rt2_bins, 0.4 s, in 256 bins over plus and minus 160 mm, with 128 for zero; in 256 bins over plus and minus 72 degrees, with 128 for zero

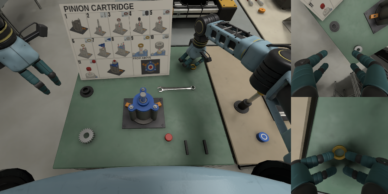R 611 -245 -3, 0 0 -100, -38 93 0, 20, tips 19 -18 108, 19 18 108, -19 15 107, -19 -14 107. L 372 286 216, 0 0 -100, -60 -80 0, 57, tips 19 37 131, 19 -36 131, -19 -37 131, -19 37 131. Base. Camera 120 -1 545, 49 -1 -87, -3 -100 0

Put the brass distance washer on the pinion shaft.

0 129 129 152 128 128 128 244 128 130 128 128 127 128 128 126 127 128 129 127 128 128 128 128 128 128 124 128 128 128 128 128 128 128 128 128 128 128 128 128 128 128
